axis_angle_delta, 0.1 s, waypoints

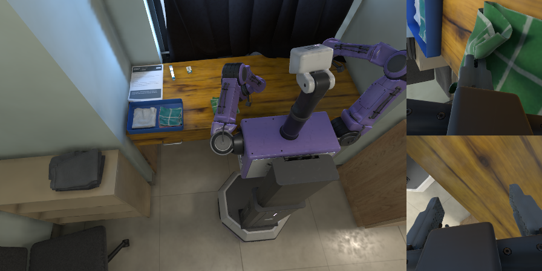R 452 -275 213, 4 7 -100, 86 -50 0, 90. L 475 172 62, 0 82 -57, 0 -57 -82, 3. Base. Camera -342 318 1179, 47 0 -88, -8 -100 -4

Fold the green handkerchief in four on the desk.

right position: 0.0 0.0 0.0; rotation: 0.22 -0.13 0.97 0.4
left position: 0.5 -3.9 -2.4; rotation: 0.48 -0.81 -0.32 0.3; gripper: 0.0
base: 0.0 0.0 0.0
